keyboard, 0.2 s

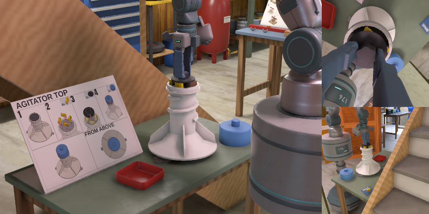R 84 487 1723, -1 100 1, 47 0 88, 35. Base. Camera 778, 0 34 94, 100 0 0

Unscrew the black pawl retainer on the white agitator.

> a6 w1 q19 x35
